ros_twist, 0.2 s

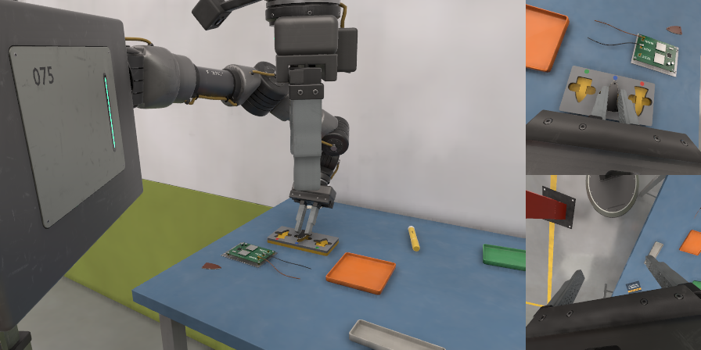R 379 -78 390, 0 0 -100, 0 100 0, 110. L 411 536 37, -29 -55 -79, -88 47 0, 19. Base. Camera 360 -459 488, -5 96 -29, 100 4 -3

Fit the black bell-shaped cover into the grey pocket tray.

right_twist: {linear: {x: 0.000, y: 0.000, z: 0.000}, angular: {x: 0.00, y: 0.00, z: 0.00}}
right_gripper: {position: 0.110}
left_twist: {linear: {x: 0.002, y: 0.001, z: -0.012}, angular: {x: 0.00, y: 0.00, z: 0.00}}
left_gripper: {position: 0.016}
cmd_vel: {linear: {x: 0.000, y: 0.000}, angular: {z: 0.00}}
